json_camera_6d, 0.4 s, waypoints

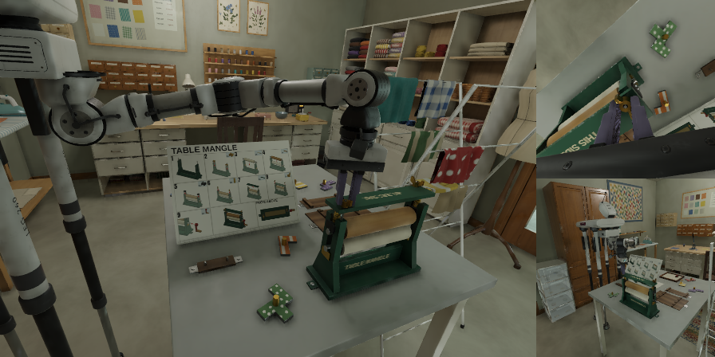R 167 43 549, -5 92 39, -100 -7 3, 16. Base. Camera 500, 6 -92 -39
{"arm": {"position": [0.167, 0.043, 0.549], "rotation": [-0.050, 0.383, -0.922, -0.997, -0.066, 0.027], "gripper": 0.016}, "base": [0.000, 0.000, 0.000]}

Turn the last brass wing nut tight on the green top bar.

{"arm": {"position": [0.167, 0.044, 0.549], "rotation": [-0.132, 0.376, -0.917, -0.990, -0.098, 0.102], "gripper": 0.046}, "base": [0.000, 0.000, 0.000]}
